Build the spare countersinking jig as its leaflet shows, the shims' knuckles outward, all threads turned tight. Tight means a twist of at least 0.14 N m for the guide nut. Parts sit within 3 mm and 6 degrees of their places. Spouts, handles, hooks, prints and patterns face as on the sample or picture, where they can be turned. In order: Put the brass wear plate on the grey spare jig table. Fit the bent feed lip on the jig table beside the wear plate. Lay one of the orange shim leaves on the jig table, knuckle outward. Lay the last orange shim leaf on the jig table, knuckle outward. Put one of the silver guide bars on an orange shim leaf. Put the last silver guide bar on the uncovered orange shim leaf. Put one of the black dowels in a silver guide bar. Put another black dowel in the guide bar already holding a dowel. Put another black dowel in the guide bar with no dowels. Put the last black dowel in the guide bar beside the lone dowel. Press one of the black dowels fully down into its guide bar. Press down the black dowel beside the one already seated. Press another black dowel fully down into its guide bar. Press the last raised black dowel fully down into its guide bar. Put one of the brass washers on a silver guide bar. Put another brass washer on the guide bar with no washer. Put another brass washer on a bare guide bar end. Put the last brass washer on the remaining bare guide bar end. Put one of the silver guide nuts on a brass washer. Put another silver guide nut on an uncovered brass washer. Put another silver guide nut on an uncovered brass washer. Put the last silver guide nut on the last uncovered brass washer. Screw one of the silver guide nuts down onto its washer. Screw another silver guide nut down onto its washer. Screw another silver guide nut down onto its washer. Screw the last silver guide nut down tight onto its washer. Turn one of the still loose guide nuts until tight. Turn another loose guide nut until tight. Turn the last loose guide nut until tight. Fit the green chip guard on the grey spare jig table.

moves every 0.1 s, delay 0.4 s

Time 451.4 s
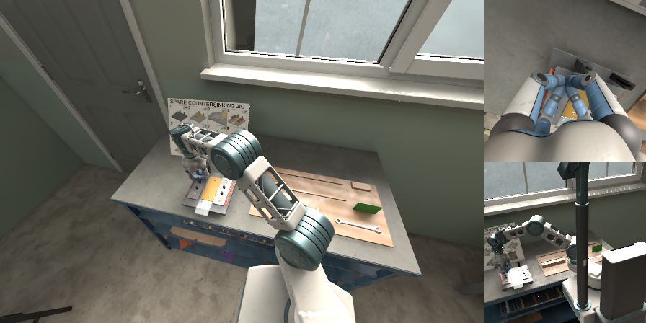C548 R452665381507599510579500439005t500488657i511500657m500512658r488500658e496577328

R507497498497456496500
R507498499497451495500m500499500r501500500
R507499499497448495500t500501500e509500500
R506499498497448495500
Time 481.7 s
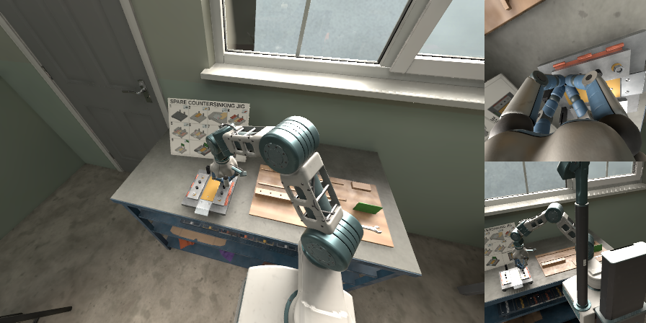C548 R481665374501599512404504471006t500488657i513500658m500513658r487500658e524564322

R500500500500444494500
R501500500500444493500
R500501500500448493500
R500503500500467496500
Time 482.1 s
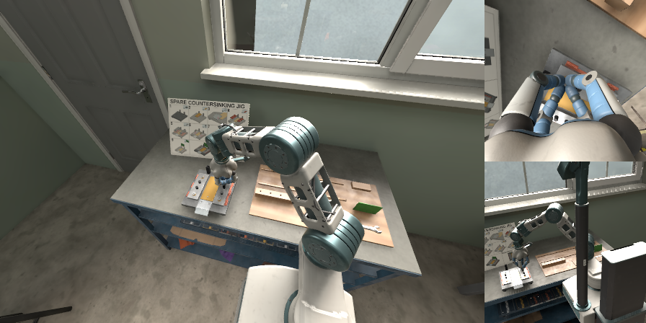C548 R481665374501599512465511407006t500488657i513500658m500513658r487500658e525564322

R500506500500492499500
R500505501500521503500
R500504501500543505500e501503501
R500503501500554507500
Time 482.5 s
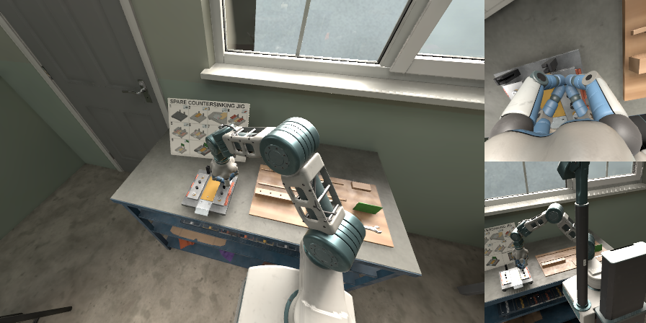C548 R481665374501599512540511409006t500488657i513500658m500513658r487500658e525565322

R501503501500557507500m500498499
R500503501500557507500t500501501
R500503501501557506500m500498499
R500503500501557506500t500501500m500497499
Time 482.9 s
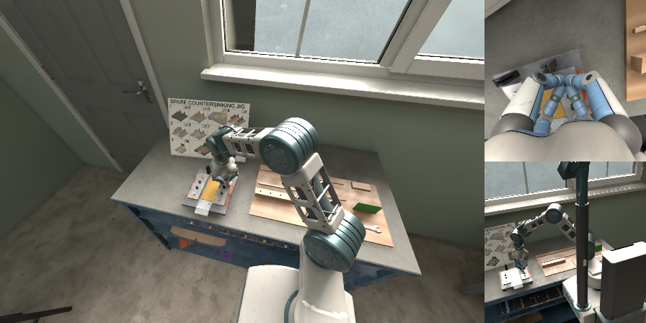C547 R481666374501599512505512401007t500488657i513500658m500513658r487500658e525565322

R500503500500557507500i498500499r502500499
R500503501500557507500
R500503501500557507500m500496498
R500503500501557507500i497500499
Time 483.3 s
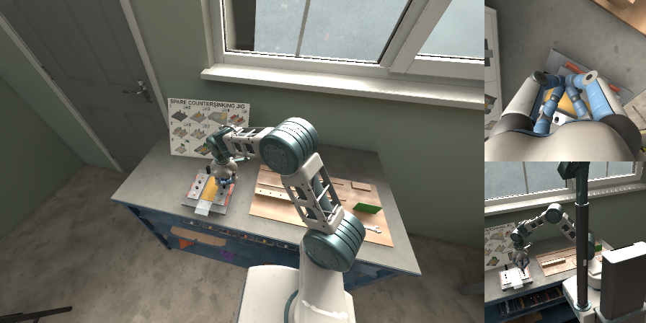C547 R481666374501599512438510422007t500488658i513500658m500514658r487500658e524565322

R500503500501557507500t500502499r502500499
R500503500500556507500m500496498r502500499e500502501
R500503501500556507500m500495498
R500503501500557507500
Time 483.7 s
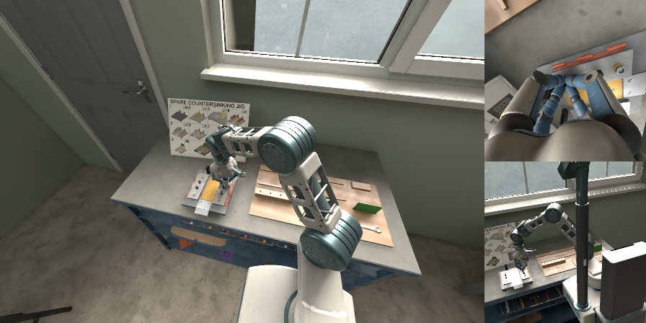C547 R481666374501599512400502492007t500487658i513500658m500514658r487500658e523564322

R500503501500557507500t500502499r503500499
R500503500501557507500i497500499
R500503500501557507500t500503499
R500503501500557507500i496500499
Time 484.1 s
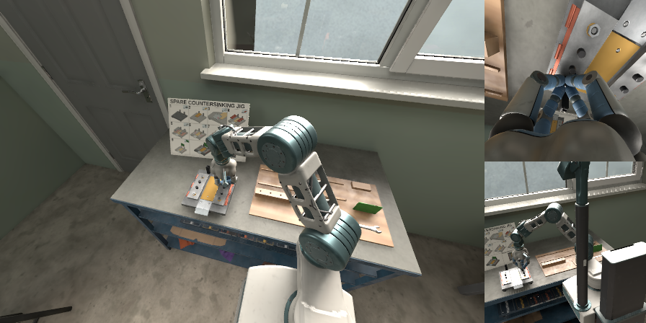C547 R481666374501599512426492567006t500487658i513500658m500513658r487500658e523564322

R500503501500556507500
R500503501501556507500
R500503501501557507500
R500503501501557507500i496500498e500501501
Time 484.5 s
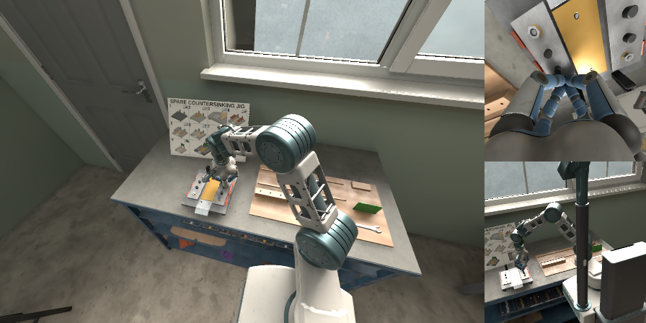C547 R481666374501599512510488599005t500488658i513500658m500512658r488500658e522563322

R500503501500557507500
R501503501500557507500
R500504501501557507500r503500498
R500503501501557507500i497500498
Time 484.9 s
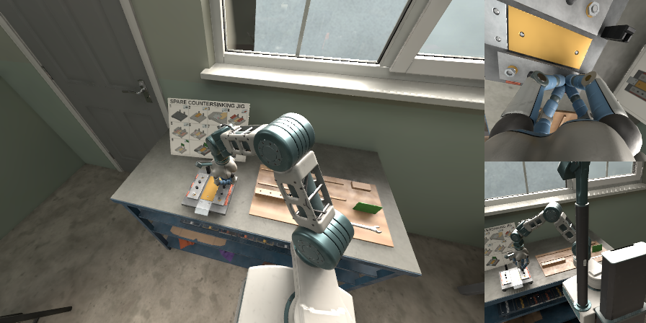C547 R481666374501599512572491568005t500488658i512500658m500512657r488500658e521562322

R500503501500553506500r504500498
R500504501500534504500
R500503500500514501500t500502499
Ri498500499
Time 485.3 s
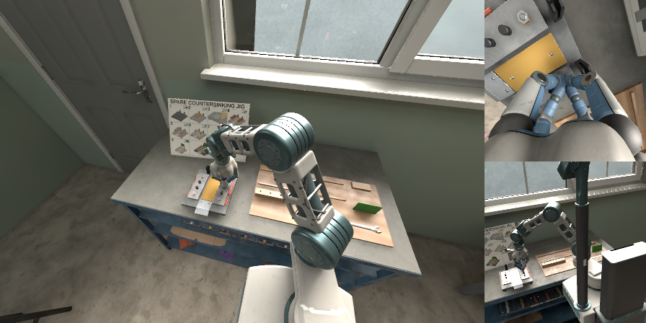C547 R481666374501599512600500494005t500488658i512500658m500512657r487500658e521562322

R500504501500501500500
Ri499500499
Rm500497499r504500499
R500502501
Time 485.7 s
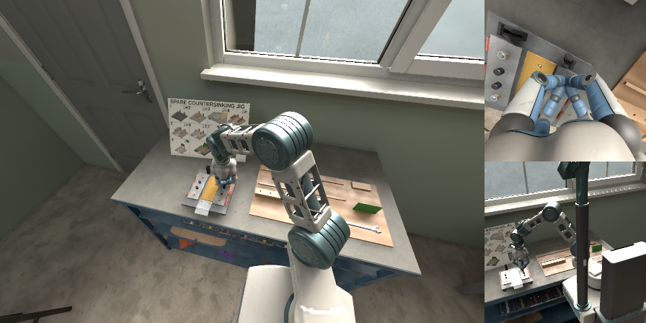C547 R481666374501599512584505446004t500488657i511500657m500511657r488500657e520561322

R500495501i499500500
R500487500i499500500
R499481495t500500499i500500501m500499499r502500499
R498481490500498500500t500499500m500500499r500500499
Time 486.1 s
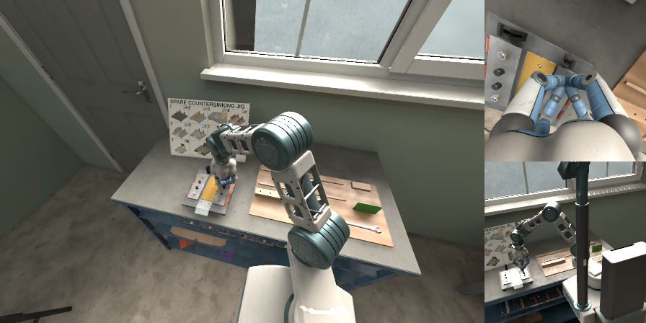C547 R481666374501599512584506446004t500488657i511500657m500511657r488500657e520561322

R497487489500488499500m500501500
R498493492499475497500
R499497494499463495500t500501500r501500500
R499498495499455495500m500499500
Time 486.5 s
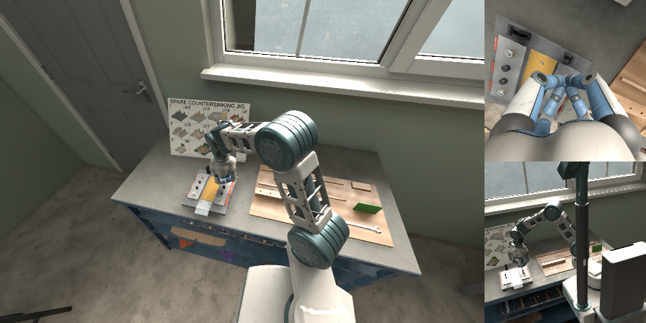C548 R481660373501599512584506446005t500488657i512500658m500512657r488500658e521559320

R498499495498451495500
R499499496498450495500m500499500r501500500
R499500496498450495500
R500499496498450495500
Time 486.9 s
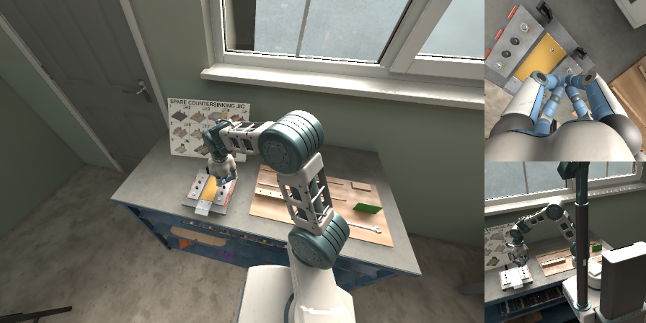C548 R480658369501599512599501485006t500487658i513500658m500513658r487500658e523557317

R499499496499450495500
R499500497499450496500
R499500497498450496500
R499500497498450496500
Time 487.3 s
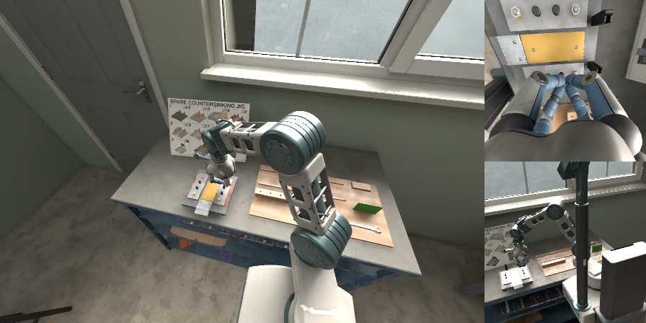C548 R479657367501600509583494555006t500487658i513500658m500513658r487500658e524558317

R499500496498450496500
R500500496499450497500e505504501
R500500497499450497500
R500499497499450497500
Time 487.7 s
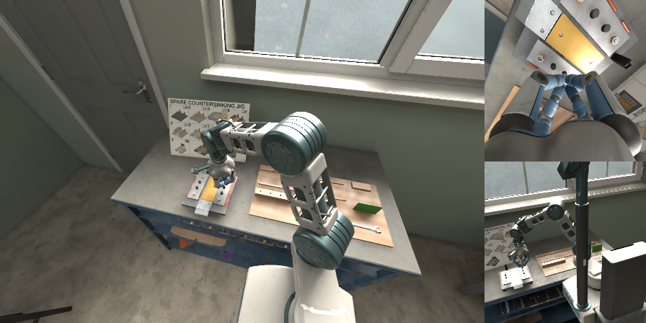C548 R479657365500600508515492599006t500487658i513500658m500513658r487500658e525558316

R498500496498450497500
R498500496498450497500
R499500496499450497500
R499500496499450498500
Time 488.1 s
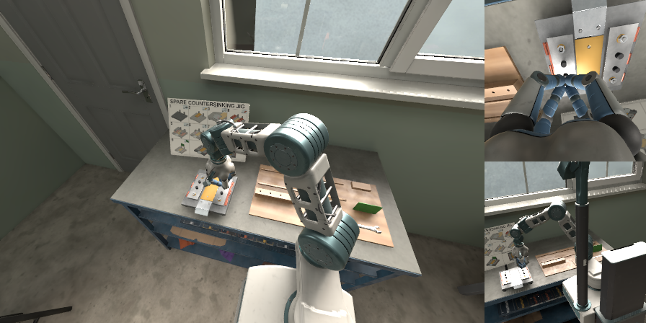C548 R479657364500600506445495583006t500487658i513500658m500513658r487500658e526559317

R499500497499450498500
R500500497499450498500
R499500496498450498500
R499500496498450499500
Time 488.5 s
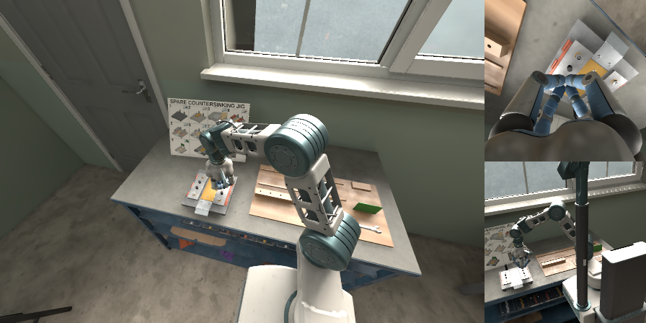C548 R478657362500600505406499534006t500487658i513500658m500513658r487500658e526559317

R499500496499450499500
R500500496499450499500
R499500496499450499500
R499501496499450499500
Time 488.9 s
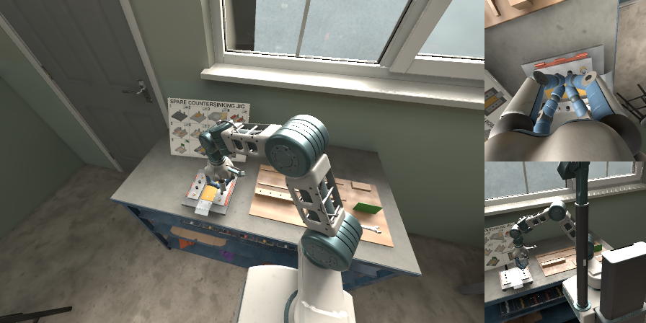C548 R478657361500600502412501453006t500487658i513500658m500513658r487500658e527560317

R499501495499452500500
R498501493499457500500
R497502488499473500500
R496504484500490500500
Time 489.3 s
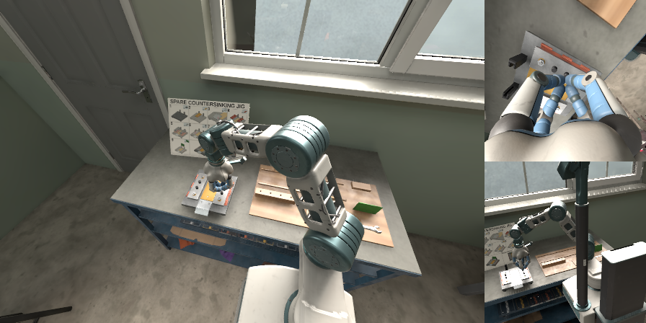C548 R477657359500600501457501410006t500487658i513500658m500513658r487500658e527560317

R497508485
R497510488
R499508493
hold
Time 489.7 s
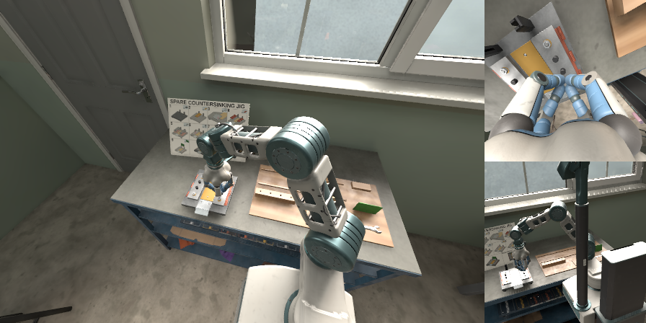C548 R476658355500600500506500400006t500487658i513500658m500513658r487500658e527560316

hold
hold
hold
hold
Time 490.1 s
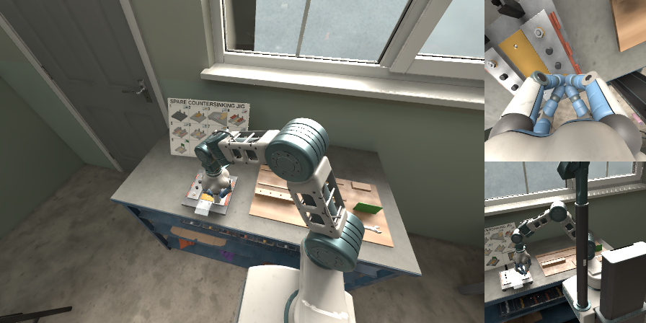C548 R475661351500600500506500400006t500487658i513500658m500513658r487500658e526560314

hold
R500502500500493500500
R500504500500487500500
R500505500500484500500
R500506500500485500500
R500508500500489500500
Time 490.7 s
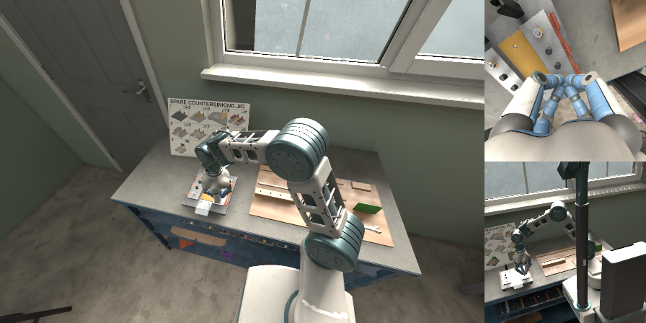C548 R475662351500600500510500400006t500487658i513500658m500513658r487500658e526560314

R500509500500495500500
R500506500500498500500
Ri499500499
Rr501500499
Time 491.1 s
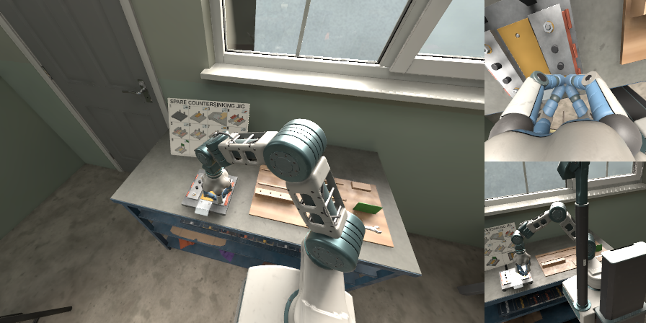C548 R475664351500600500529500404006t500487658i513500658m500513658r487500658e526561315

hold
R500503500500504500500m500499499
R500503500500524500500i498500499e501505501
R500503500500544500500
R500503500500555500500m500498499r502500499
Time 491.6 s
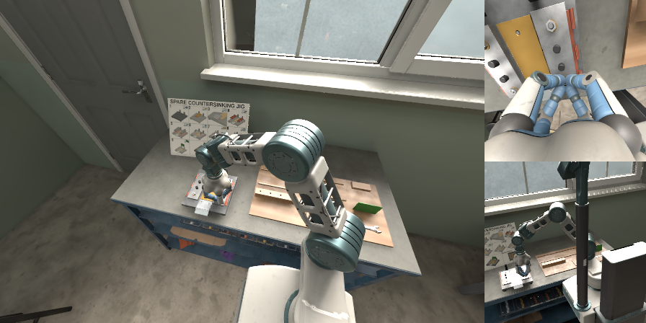C547 R475665351500600500532500405006t500487658i513500658m500513658r487500658e525562315

R500503500500557500500
R500503500500557500500t500501499i498500499
R500503500500557500500
R500503500500558500500
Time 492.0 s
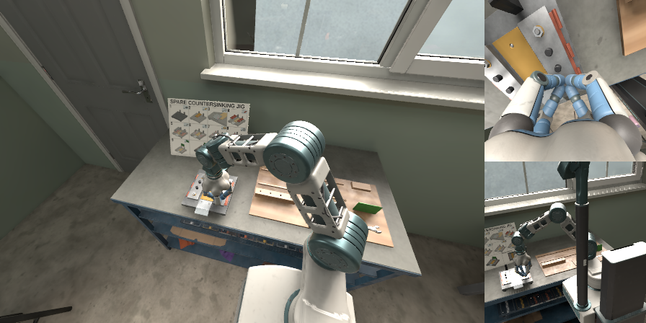C547 R475665351500600500501500400006t500488658i513500658m500513657r487500658e525563315

R500503500500558500500t500502500m500497500r503500500
R500503500500557500500t500501499m500498499r502500499
R500503500499557500500t500504498i494500497m500494497r506500497
R500503500499558500500t500505497i492500496m500492495r508500495
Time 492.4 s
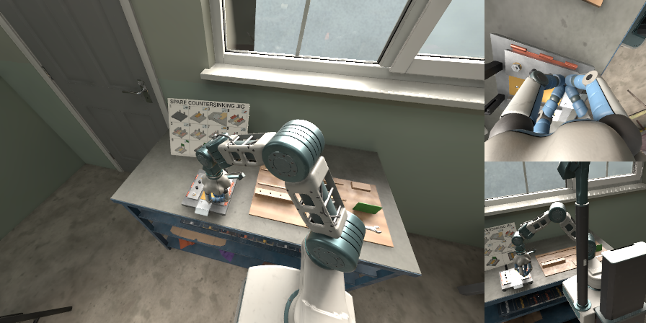C547 R475665351500600500427500431006t500487657i513500657m500513657r487500657e525562315

R500503500500558500500m500493496
R500503500500557500500r507500497
R500503500500557500500i494500497
R500503500500557500500
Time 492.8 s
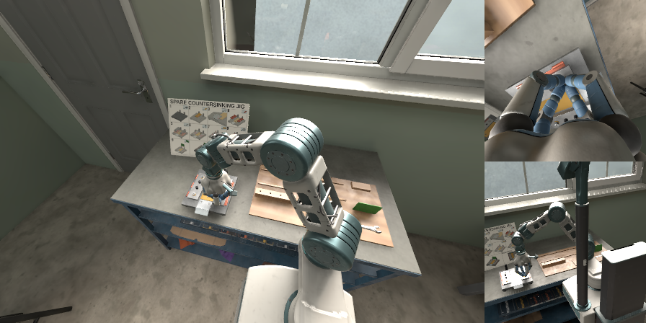C547 R475665351500600500400500507006t500488657i513500657m500512657r488500657e524561315

R500503500500558500500
R500503500500558500500
R500503500500557500500e499501501
R500503500500557500500
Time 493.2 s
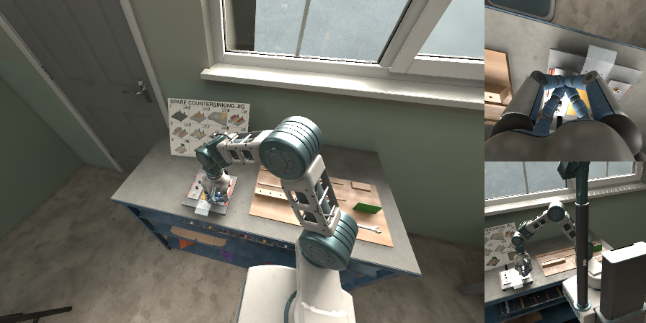C548 R475665351500600500446500584003t500489656i511500656m500511656r489500657e523559315

R500503500500557500500
R500503500500558500500
R500503500500558500500
R500503500500557500500
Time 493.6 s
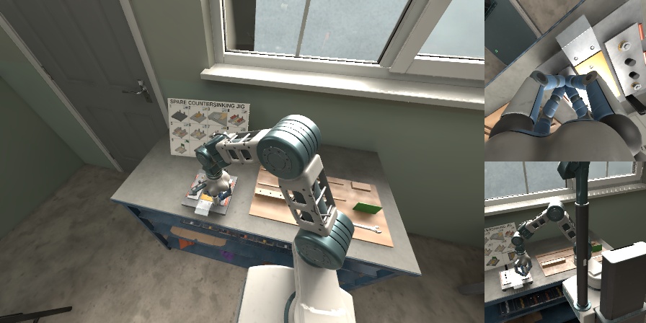C547 R475665351500600500516500599003t500489656i511500656m500511656r489500657e522559315

R500503500500557500500
R500503500500557500500
R500503500500554500500
R500503500500535500500
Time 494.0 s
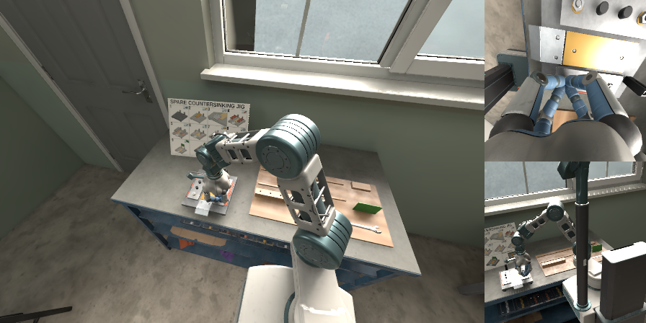C547 R475665351500600500589500546003t500489656i511500656m500511656r489500657e521558315

hold
hold
R500503500500501499500
hold
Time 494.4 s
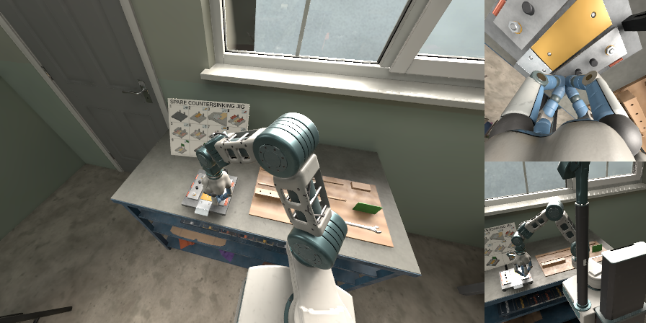C547 R475666351500600500598500478003t500489656i511500656m500511656r489500657e520557315

hold
R500499500
R500496500500497500500
R500496500500477500500
